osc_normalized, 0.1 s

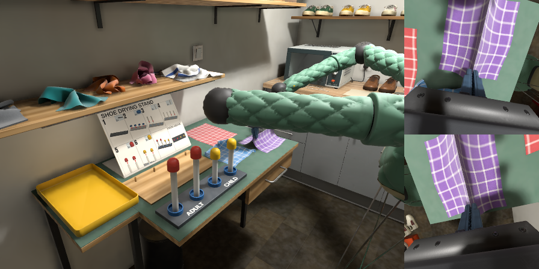R 739 -238 66, 0 23 -97, 100 -1 0, 3. L 741 -67 66, 0 -22 -98, -100 1 0, 3. Base. Camera 125 1050 645, 60 -68 -42, -75 -66 0

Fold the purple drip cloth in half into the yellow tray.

[-0.005, -0.002, 0.074, 0.000, 0.000, 0.000, 0.90, -0.006, 0.000, 0.077, 0.000, 0.000, 0.000, 0.91, 0.000, 0.000, 0.000]
